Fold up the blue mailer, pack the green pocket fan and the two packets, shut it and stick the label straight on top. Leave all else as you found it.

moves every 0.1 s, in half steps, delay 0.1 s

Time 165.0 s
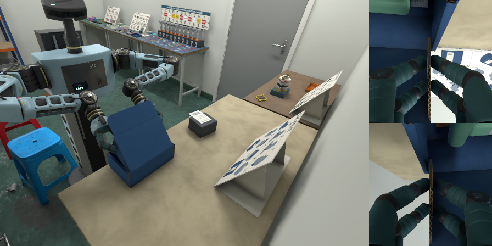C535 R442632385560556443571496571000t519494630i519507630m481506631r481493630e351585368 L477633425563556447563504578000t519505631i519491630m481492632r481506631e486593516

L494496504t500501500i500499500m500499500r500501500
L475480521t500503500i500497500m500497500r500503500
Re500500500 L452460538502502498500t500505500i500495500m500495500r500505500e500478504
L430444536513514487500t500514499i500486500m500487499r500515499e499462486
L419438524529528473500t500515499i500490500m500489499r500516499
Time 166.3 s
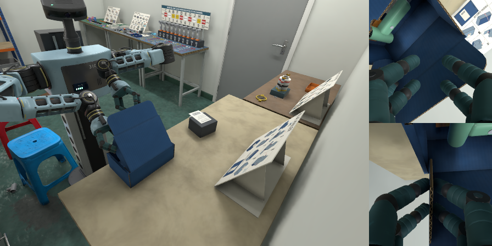C535 R442632385560556443571496571000t519494630i519508630m481506631r481493630e352585368 L450610424564554445574436522026t519521631i519479631m481478631r481521631e478573498

L465430446563558441500
L481442437559556445500
L501472436546544456500
L517502443532532470500
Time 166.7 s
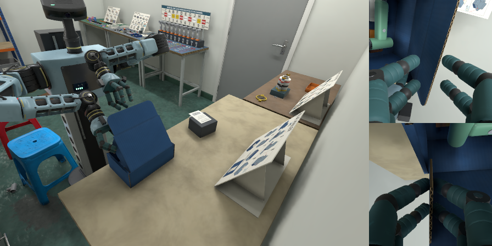C535 R442632385560556443571496571000t519494630i519508630m481506631r481493630e352585368 L445600415563553444551417478026t519521631i519479631m481478631r481521631e471561493

L528530453517518483500
L532542464
L525538477
hold
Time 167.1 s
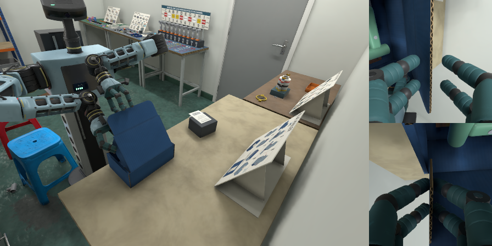C535 R442632385560556443571496571000t519494630i519507630m481506631r481493630e352585368 L449603408563553443539415464026t519521631i519479631m481478631r481521631e469561490

hold
hold
hold
hold
Rt500509496i500488495m500486493r500510496 Lt500495500i500504501m500506500r500496501
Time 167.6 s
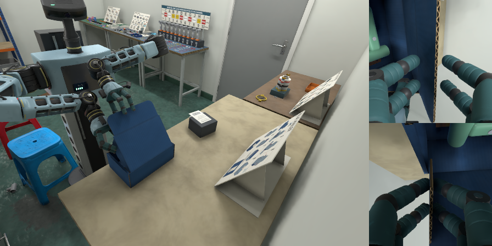C535 R442632385560556443571496571000t519494630i519508630m481506631r481493630e352585368 L450605407563553443539415464026t519521631i519479631m481478631r481521631e470563490

R498500500t500503499i500496499m500495498r500503499
Rt500499500i500501500m500501500r500499500 Lt500495500i500504500m500506500r500495500
R496496504502500502500t500497500i500503500m500503500r500497500 Lt500495500i500505500m500506500r500494500
R479480521507494510500t500495500i500505500m500505500r500495500 Lt500495500i500506500m500506500r500494500
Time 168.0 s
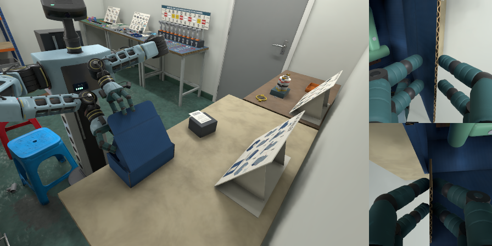C535 R441632385560556443571496571000t519492631i519509630m481508631r481491630e351585368 L450605407563553443539415464017t519516631i519483631m481484631r481517631e470563490

R456458536513484519500t500484499i500515500m500516499r500484500 Lt500495500m500506500r500494500
R437440523513468529500t500483500i500512501m500514500r500487501 Lt500500499i500505500m500506500r500494500
R426434492508452532500t500486499m500510500 Lt500501500i500506500m500506500r500494500
R433438444500436534500t500497500 Lt500502500m500506500r500499500
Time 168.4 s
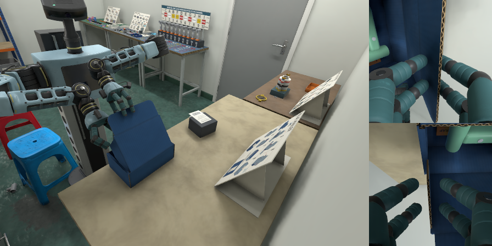C535 R435627388559565452564499577028t519476631i519520631m481521631r481479631e346582368 L450605407563553443539415464008t519513631i519489631m481491631r481511632e470563490

R453448409492422532500t500502500i500502500r500499500 Li500506500r500500499
R498468390486414529500t500504501 Lt500498499i500503498m500504498r500493497
R544488384485410527500e480500503 Lt500494498i500507496m500509495r500487495
R580506386485412525500e552494493 Lt500490496i500512493m500513492r500481492
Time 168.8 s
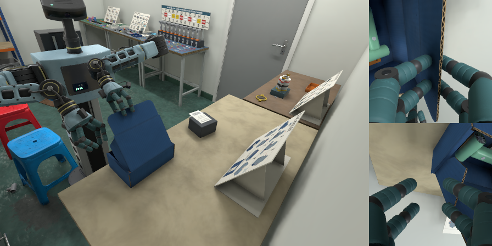C535 R429621376561575474528510595030t519476631i519523631m481523631r481477631e324581369 L450605407563553443539415464003t519513631i519494631m481495631r481511632e470563490

R602514389483414525500e601490489 Lm500514493
R612520394483414525500 Lm500513493
R619524404481414525500
R627530438481422521500
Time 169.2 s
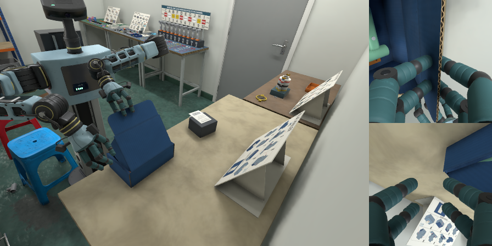C535 R444623359556583495481518596030t519477631i519523631m481523631r481477631e334580368 L450605407563553443539415464000t519510630i519495630m481495630r481510632e470563490

R633538481481432517500
R635546525481442513500
R635548553480452509500e669524571
R633550569480456507500e667524593
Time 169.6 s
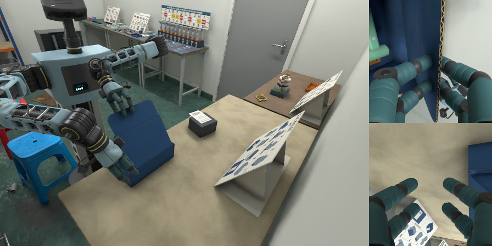C535 R464629355547588507445522581030t519477631i519523631m481523631r481477631e361583371 L450605407563553443539415464000t519510630i519495630m481495630r481510632e470563490

R626548573480462507500
R591536557486472505500
R552522539
hold
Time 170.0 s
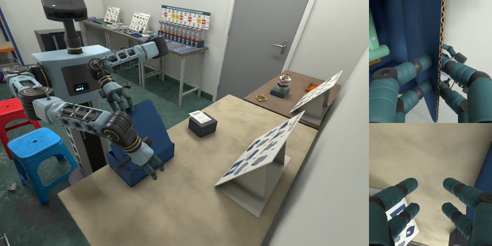C535 R482636363542590509430526566030t519477631i519523631m481523631r481477631e386587387 L450605407562553443539415464000t519510630i519495630m481495630r481510632e470563490

hold
hold
hold
R505528516498498500500t500494500i500506500m500505500r500494500
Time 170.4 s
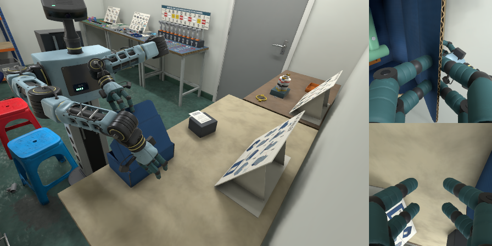C535 R484637365542590508429527565030t519477631i519523631m481523631r481477631e390588391 L450605407562553443539415464000t519510630i519495630m481495630r481510632e470563490

R509552526t500482500i500517500m500517500r500482500
R506562532t500472500i500528500m500528500r500471500
R498552530t500469500i500535500m500535500r500465500 L498500502
R493532522 L491506510494498492500
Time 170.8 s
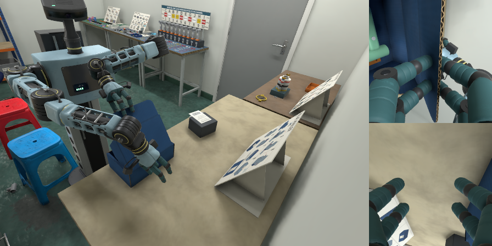C535 R485644368542591508428527564071t519455632i519542632m481542632r481457632e390591391 L450605407562553443539415464000t519510630i519495630m481495630r481510632e470563490

Rt500487499i500515499 L485514517487498485500
L481522519481498477500
L483526519475498473500
L485532517473498471500r500482492
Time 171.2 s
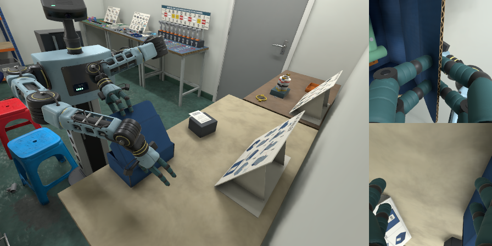C535 R484647370542591508428528564108t519438631i519562631m481562632r481437631e388592389 L448607408567545440533410470000t519510630i519495630m481495630r481510632e469563488

L487536515472498468500
R498500502 L489544511470500466500
L493552510470500466500
L500558504472500468500i500509496m500511495r500482491
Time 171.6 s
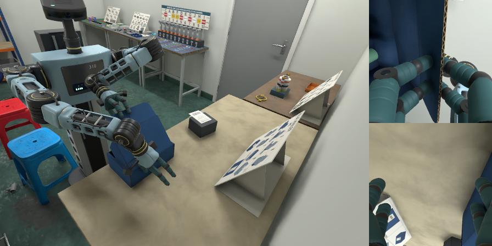C535 R484646370542590508428528564109t519437631i519562631m481563632r481437631e388592389 L446612410573523435517403485000t518511630i519496629m481496630r481510632e465564482

L504560500474500469500e457538438
Ri500502499 L510560495475498471500i500506497m500509496e459542442
R502500504i500504499m500505498 L514558491477498475500e455540446
R505484510i500506498m500507497 L517554489479500477500e443526449
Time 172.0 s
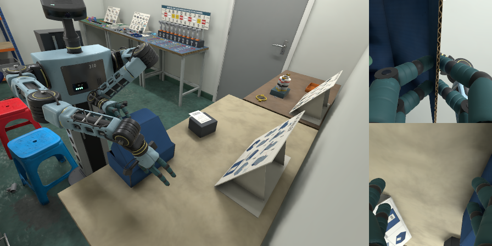C535 R484646370542590508428527564106t519437631i519559632m481559633r481437631e389592389 L446619411575501433501400499000t519511630i519497629m481497630r481511632e459569473

R509464518i500506498 L517550489481500479500e428512450
R512434547493502510500m500506498 L517542489485500483500t500494498i500509496m500512494e436510459
R508414569487506521500m500505498 L517534487489500487500e452514469
R502420570481508525500i500501500m500505498 L514522491i500512494
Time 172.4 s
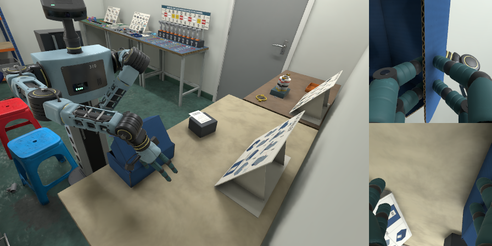C535 R486641373540591507428527564110t519437631i519563631m481563631r481437631e389590390 L448627409574486434489401510000t519510629i519494630m481494631r481510631e449573465

R495440554481508525500i500502499m500499500
R490468530485506517500 L508508496
R493486514i500499500m500497501
hold
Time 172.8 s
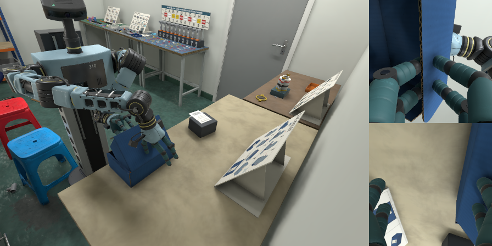C535 R485632380529596497428524565111t519437631i519564631m481564630r481437631e394583397 L449628408573481434487402513000t518510629i519494630m481494631r481510631e446574463

hold
hold
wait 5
R498502504 L500518504513498513500t500498499i500507497m500508496r500491496e522504509
R496502506 L496528506523498525500t500501500i500501500m500501500r500501500e543508520
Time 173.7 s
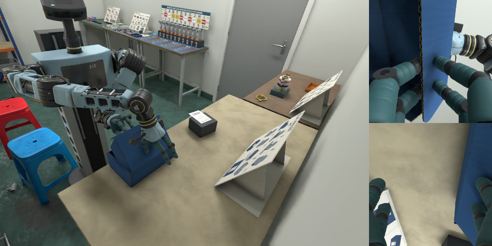C535 R485632381528596496428524565110t519437631i519563631m481563631r481437631e394582397 L449628408573482434487402513000t518510629i519494630m481494631r481510631e446574463

R496502506498500500500 L494534508532498534500t500502500i500498500m500498500r500502500
R496500506 L494530508536498540500t500503500i500496500m500496500r500502500
R496500506498500502500 L496524506538500540500t500508500i500487499m500486498r500507499
R496500506 L496518506538500542500t500510500i500486498m500484497r500507499
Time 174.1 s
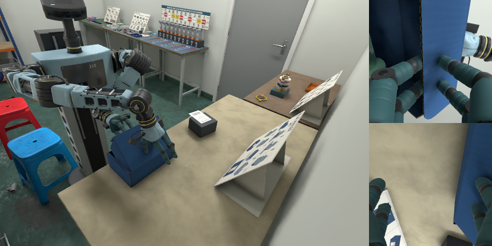C535 R484632381528596495428524564110t519437631i519563631m481563631r481437631e393582396 L448632409575499434500400500012t518516631i519489632m481489633r481517632e452575466

R494500506 L494512508538500542500t500510500i500486498m500486497r500505498
R494500508498500502500 L492510508538500542500t500508500i500494499m500495499
R492500508 L492510508536500542500t500503500i500499500m500499500r500500499
R491500510498500502500 L492510508536500540500t500495500i500507500m500507500r500491499
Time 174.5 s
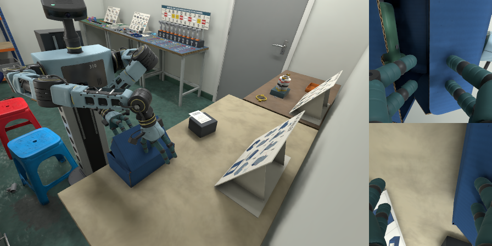C535 R484632382527596495427524564108t519437631i519561632m481563631r481437631e393581395 L447635410572528436521404481037t518528631i519475630m481474630r481529631e459571472

R491500510498502502500i500504499 L492510508536500540500t500490499i500513498m500512498r500484497
R489500509 L492510508534500540500t500488498i500515496m500515496r500481496
R492500508498502502500i500506499 L494506506527500529500t500491497i500512496m500512496r500486496
Ri500507498 L496504502t500503501i500492502m500492502r500506502
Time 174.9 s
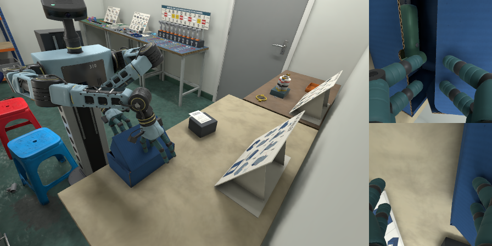C535 R483632383526596493427524564106t519437631i519559632m481562631r481437631e392580394 L445638411564553444539415465019t518520630i519485629m481484629r481517629e465569478

Lt500507503
Ri500509497 Lt500509504
Rm500501500 Lt500508503r500506502
Ri500511496 L500498500500500502500t500507502m500498501r500503501
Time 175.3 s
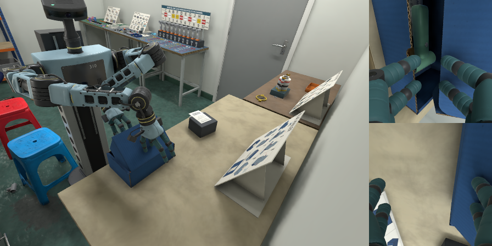C535 R482632383526596492428524564105t519437631i519559633m481562631r481437631e391580394 L445639412560561448545421459025t518521630i519480630m481479630r481521630e466569480

hold
Ri500512495m500502500
R496502504i500513495 L500500500
R496502508500498500500i500514495 L498506500506500506500
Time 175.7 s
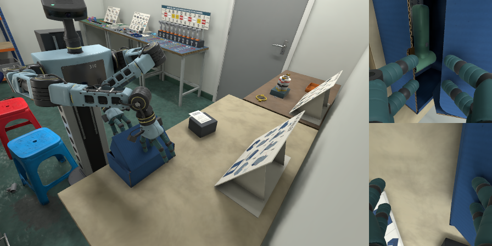C535 R482632383526596493428524564106t519437631i519559632m481562632r481437631e391580394 L445639412559562448546421459030t518524632i519478631m481477631r481523631e467569480

R493504514498498502500i500514494m500503499 L498514502509498512500
R491506516i500515494 L496520502511498515500t500502500
R487506517498500504500i500516494 L496522504511498513500
R485506517i500516494 L494522506509500511500t500501500
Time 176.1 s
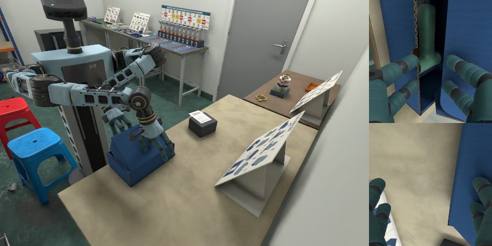C535 R482632384525596492427525563107t519437631i519560632m481562632r481437631e391580394 L444641412556567451550425456031t519525632i519478631m481477631r481523631e467570481

R483506517498502504500 L494522506
R481506519i500515494 L494518506504500506500
R477504523496502502500i500515493m500499500 L492516506
R475504525m500499500e487484485 L492514508t500501500
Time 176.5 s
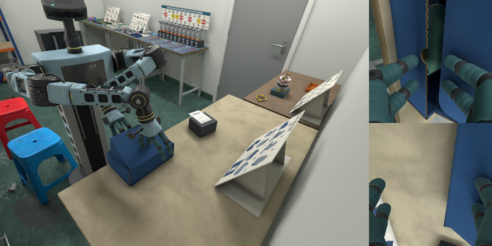C535 R480633386523597491426524563109t519437631i519562631m481564631r481437631e390579393 L443644413554570454553429454030t518524631i519478631m481477631r481523631e468572481

R475504525496502502500 L492512508
R479506521 L494508506
hold
Ri500510496
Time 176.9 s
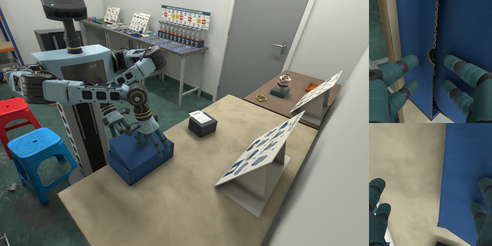C535 R476633389522597489427524563112t519437631i519566629m481563631r481437631e388576391 L442646414553571454554430454029t518523631i519478631m481477631r481522631e468573480

Ri500510496
Ri500510497 Lr500503500
Ri500509497
R496504506 L498496502t501509500i500493500m500495500r500509500
R487502511500502500500 L481490519t501512500i500492500m500493500r500513501
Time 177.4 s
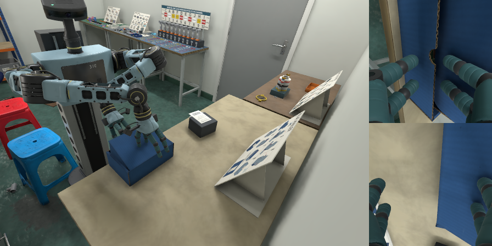C535 R476633390522597489426524563111t519437631i519565631m481563631r481437631e387576391 L442646414553571454554430454029t518523631i519478631m481477631r481522630e468573480

R477502521498504500500i500509496 L464480538498500498500t500513500r500514501
R468502528498506500500 L463460558494502492500t500510500r500511500
R464504534496504502500 L476440569489502485500r500508500e495458516
R462510536496504502500i500507497 L498422576481504479500t500499500r500501500
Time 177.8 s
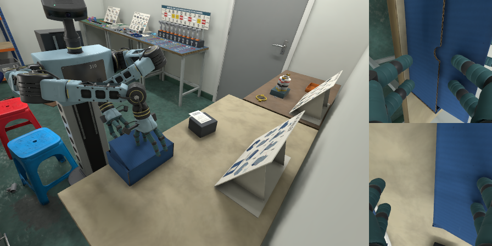C535 R474633392521597488427524564112t519437631i519566630m481563631r481437631e386575389 L438644418554570453553429454048t519535631i519470631m481470631r481534631e467572480

R460518540496502504500i500505498 L516414573477504475500t500495500r500496500
R462524538496502504500i500503498 L519432555483502479500r500494500
R464526534496502504500i500501499 L512458533t500496500
R471526527
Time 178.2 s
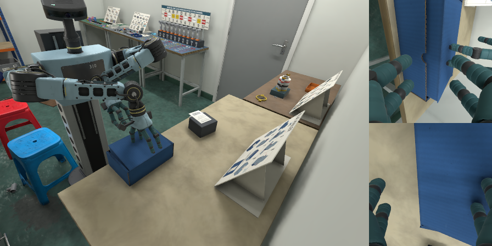C535 R468635397520597485428524565112t519437631i519569629m481563631r481437631e383573387 L439632429560559445544419461047t519532631i519470631m481470631r481533631e468564485

R475524519i500499500
R483520513i500499501
R487516511i500498501
Ri500498502
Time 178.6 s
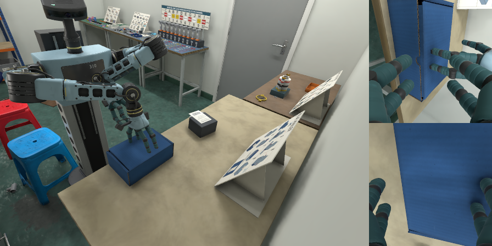C535 R464639400518597484428524565112t519437631i519567629m481562631r481437631e382574386 L440630430561556445542417462045t519530631i519470631m481470631r481531631e468563486

R494502502500500502500i500497502
R485482481506500506500i500497501m500502500e492492496
R472462461511500513500
R463442442517500519500i500498500m500501500
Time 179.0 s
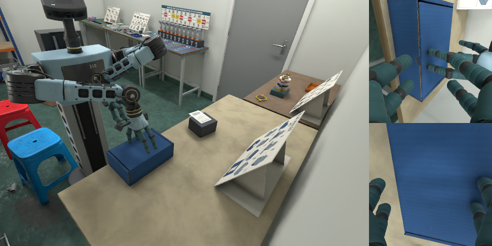C535 R463639401517597485428523565111t519437631i519565631m481563631r481437631e382574386 L440630431561556445542417462045t519530631i519470631m481470631r481531631e468563486

R455434436519500521500
R453432432521500523500m500499500
R451436433519500521500
R433458434e455492474
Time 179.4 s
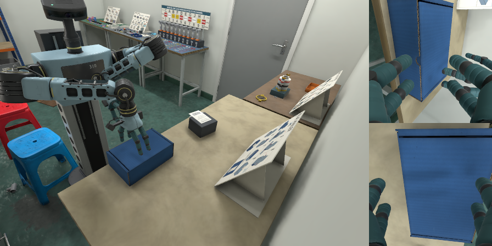C535 R457630391508600494426510567109t519437631i519563631m481563631r481437631e377572383 L440630430561556445541417462045t519530631i519470631m481470631r481531631e468563486

R411486437504500506500e424492456
R393508438498500500500e397496447
R383518440494500496500e383502446
R381522442494500494500e378506454
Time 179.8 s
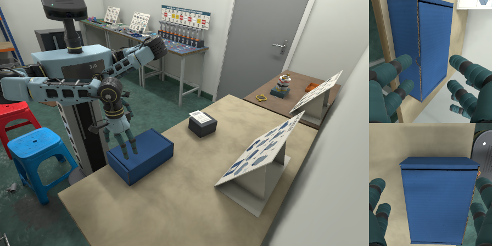C535 R446626381502600498426503567109t519437631i519563631m481563631r481437631e368571377 L440630431561556445542417462045t519530631i519470631m481470631r481531631e468563486

R383524444494500494500
R383524444494500494500
R389524446494500496500 L500500502498500500500
R416516462
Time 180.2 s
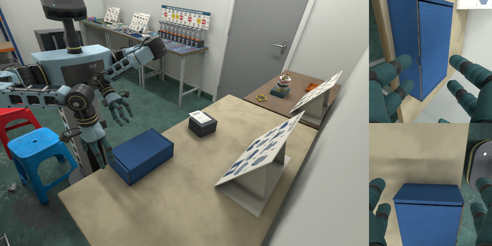C535 R428630372506600495426508567109t519437631i519563631m481563631r481437631e348572370 L440630430561556445541417462045t519530631i519470631m481470631r481531631e468563486

R451510479
R478504493498500500500
hold
hold
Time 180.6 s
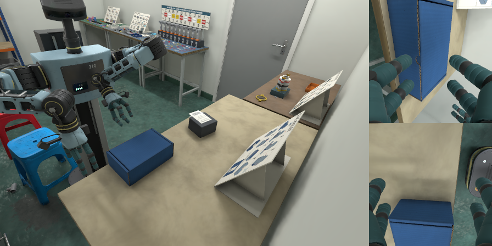C535 R417632367508599493426510567109t519437631i519563631m481563631r481437631e337575369 L440630430561556444541417462045t519530631i519470631m481470631r481531631e468563486

hold
B500501501
B497505511
B491512528
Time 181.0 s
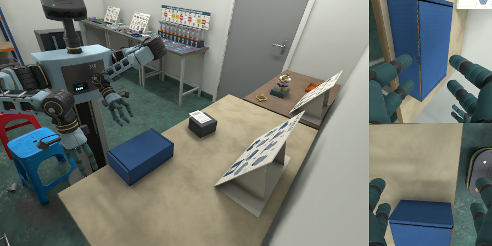C535 R417632366508599493426511567109t519437631i519563631m481563631r481437631e336575369 L440630430561556444541417463045t519530631i519470631m481470631r481531631e468563487

B485520546
R503494512 B483524554
B484524553
B487518541
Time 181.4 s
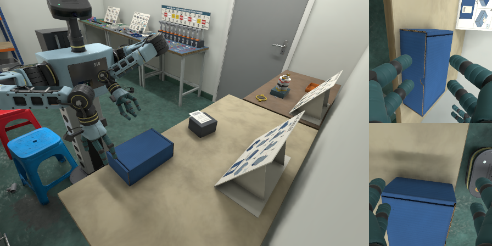C535 R432632382509599494419511558109t519437631i519563631m481563631r481437631e351575375 L447630448567556451545417467045t519530631i519470631m481470631r481531631e469563507

L496500494 B493510522
hold
hold
hold
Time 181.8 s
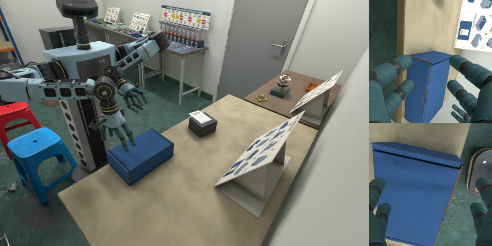C535 R441632394509599494415511551109t519437631i519563631m481563631r481437631e361575380 L451630461571556457548417471045t519530631i519470631m481470631r481531631e468563521

hold
hold
Le508514502
Le526550507
